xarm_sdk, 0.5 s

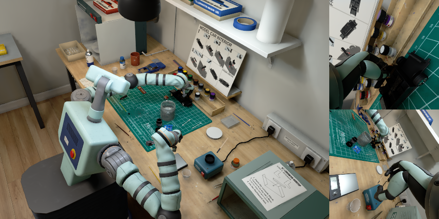R 398 -303 985, 27 -6 -96, 81 55 20, 20, tips 14 17 91, 14 62 91, 5 36 62. L 793 121 825, 3 32 -95, -100 4 -2, 0, tips 12 -35 105, 20 -45 105, 5 -44 105. Base. Camera -122 -918 1889, 44 61 -66, 83 -56 3
right.set_servo_cartesian([397.9, -302.7, 985.1, 168.3, 11.3, 121.5])
right.set_gripper_position(213)
right.move_thumb(13.6, 16.5, 90.7)
right.move_index(13.7, 62.2, 91.4)
right.move_middle(5.3, 36.4, 62.3)
left.set_servo_cartesian([792.7, 121.4, 824.8, -178.8, 18.5, -92.0])
left.set_gripper_position(0)
left.move_thumb(12.2, -34.6, 104.6)
left.move_index(20.4, -44.9, 105.3)
left.move_middle(4.7, -44.0, 105.4)
base.move(0.0, 0.0, 0.0)

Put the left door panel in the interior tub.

right.set_servo_cartesian([397.8, -302.7, 985.1, 168.3, 11.3, 121.5])
right.set_gripper_position(217)
right.move_thumb(13.6, 16.5, 90.6)
right.move_index(13.9, 62.5, 92.2)
right.move_middle(5.3, 36.5, 62.4)
left.set_servo_cartesian([793.5, 120.9, 820.9, -178.8, 18.5, -92.0])
left.move_thumb(14.2, -45.5, 100.7)
left.move_index(19.1, -39.9, 103.5)
left.move_middle(5.1, -37.7, 102.5)
base.move(0.1, 0.0, 0.0)
